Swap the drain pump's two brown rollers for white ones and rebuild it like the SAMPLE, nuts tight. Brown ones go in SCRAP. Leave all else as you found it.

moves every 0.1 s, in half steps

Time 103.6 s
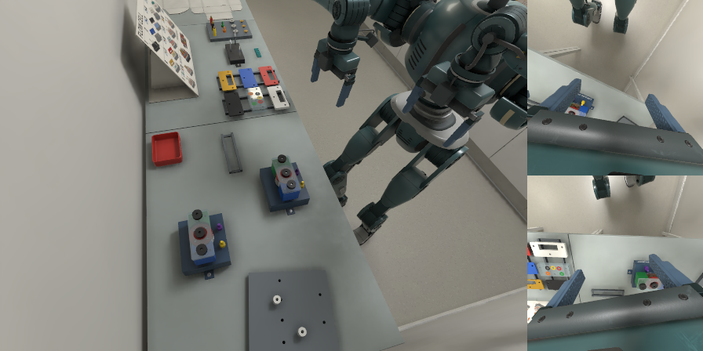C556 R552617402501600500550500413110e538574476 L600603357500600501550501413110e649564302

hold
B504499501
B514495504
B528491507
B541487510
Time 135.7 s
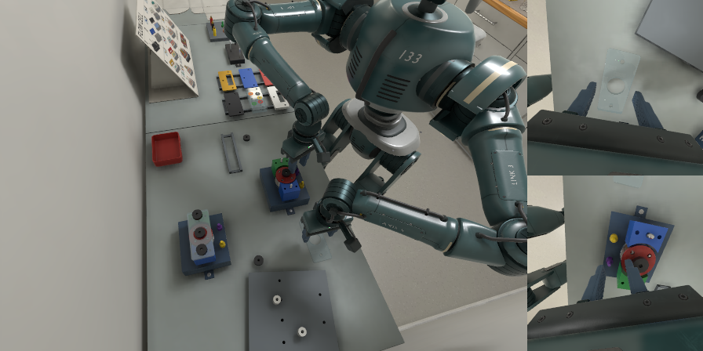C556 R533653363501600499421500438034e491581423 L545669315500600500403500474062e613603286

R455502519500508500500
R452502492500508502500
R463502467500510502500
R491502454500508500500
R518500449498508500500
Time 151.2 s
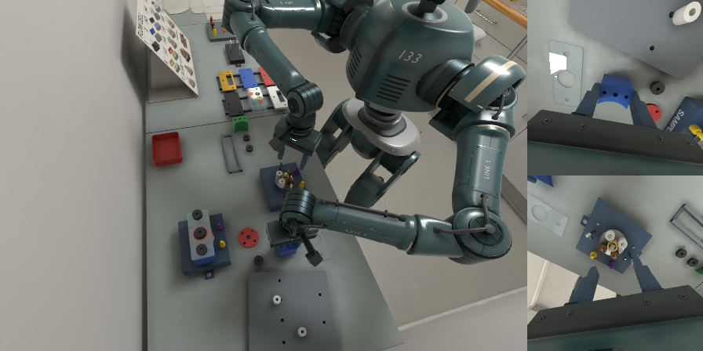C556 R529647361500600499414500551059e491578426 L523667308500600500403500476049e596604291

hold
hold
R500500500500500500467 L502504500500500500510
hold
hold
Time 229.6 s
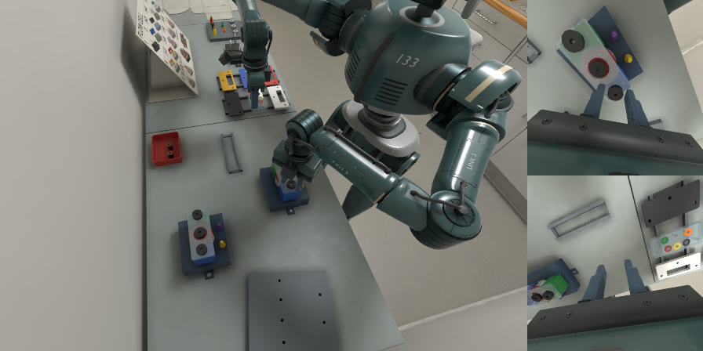C556 R501639414500600499490501599032e491582489 L527650345500600500583500444034e583600296

hold
L500500500500500500466
hold
hold
hold
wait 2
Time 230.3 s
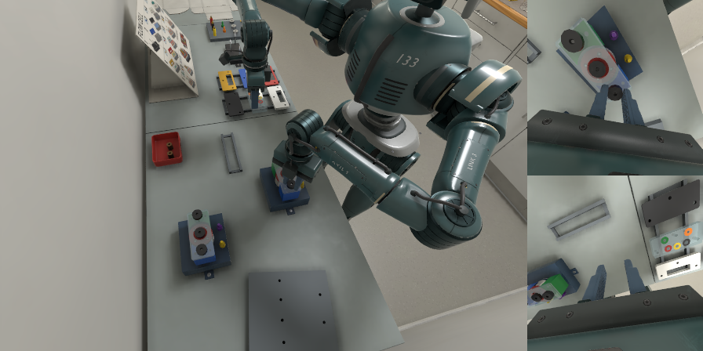C556 R501639414500600499490501599032e491582489 L527650345500600500583500444024e583600296

L500500500502524500500
L500502498502564500500
L500502498502594500500
L500502498502604502500e502492498
L500502498502606500500
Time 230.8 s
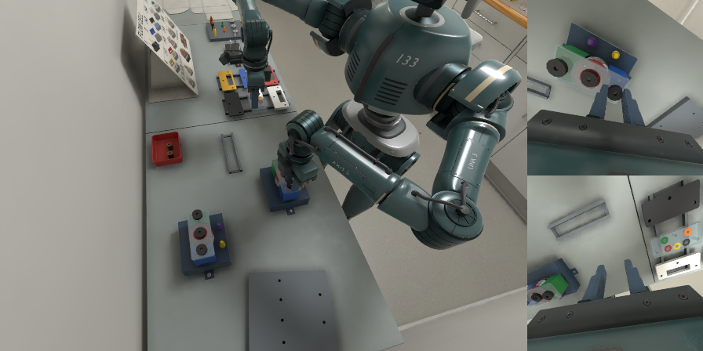C556 R501639414500600499490501599032e491582489 L527650345500600500539500408024e584599296

L500502500502606500500
L500502500502606500500
L500502500502608500500
L500502500502608500500e502492498
L500502500502606500500
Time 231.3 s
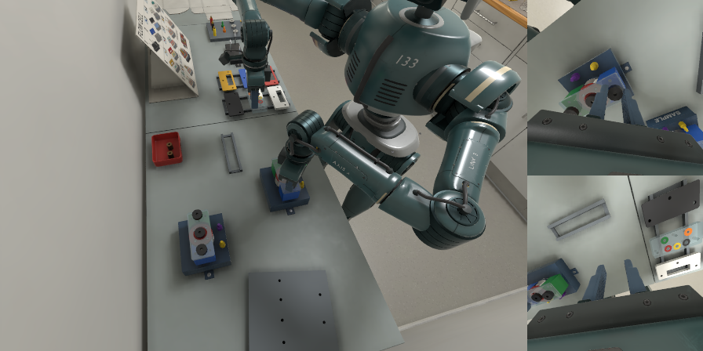C556 R501639414500600499490501599032e492583489 L527650345500600500446500416024e584598296

L500502500502606500500
L500502500502606500500
L500502500502608500500
L500502500500608500500
L500502500500606500500e500494500
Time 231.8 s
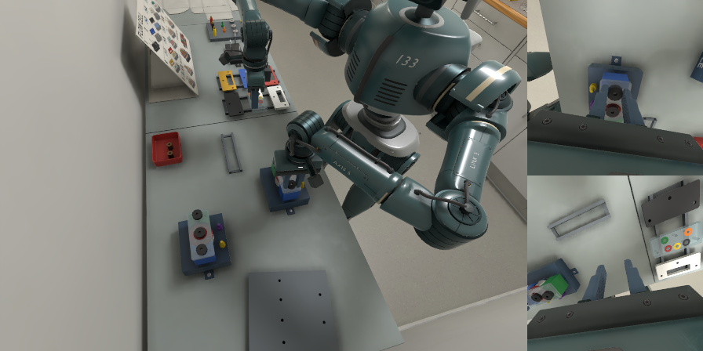C556 R501639414500600499490501599032e492582489 L527650345499600500400499497024e584598296

L500502500500606500500
L500502500500608500500
L500502500500608500500
L502502500500608500500
L502502500500610500500
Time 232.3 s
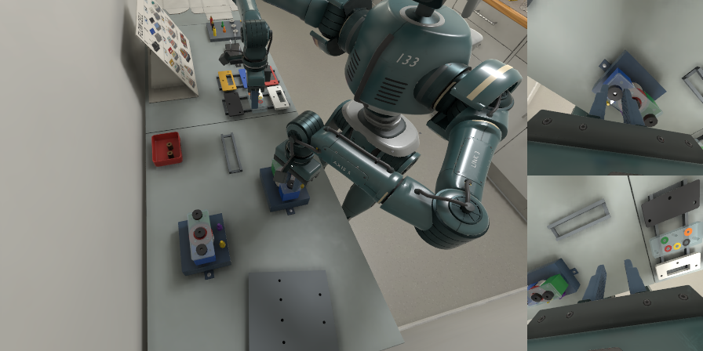C556 R501639414500600499490501599032e491582489 L527650345499600501438499579024e584597296

L502502500500612500500e502492498
L502502500500614500500
L502502500500590500500
L500500500500548500500
hold
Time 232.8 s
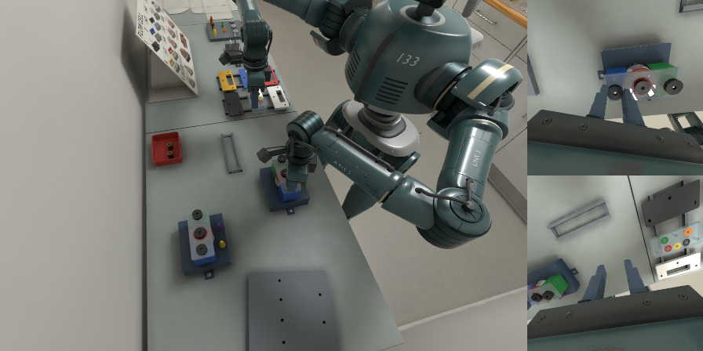C556 R501639414500600499490501599032e491582489 L527650345500600501510499600024e584596296

hold
hold
L500500500500504500510
L500500500500504500508
hold
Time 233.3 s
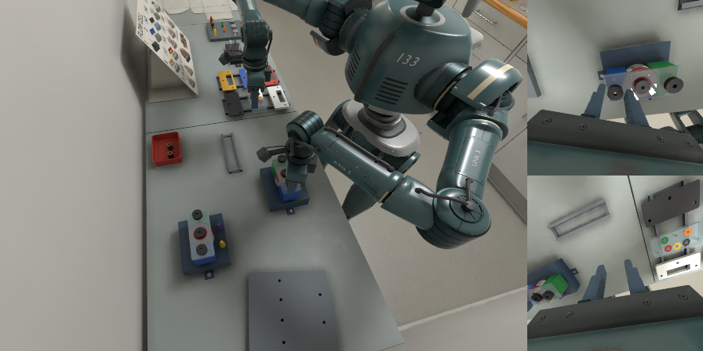C556 R501639414500600499490501599032e491582489 L527650345500600501512499599034e584596296

hold
L500492500500498500500
L500478498500490500500
L502454490500478500500
L505430478500464500500
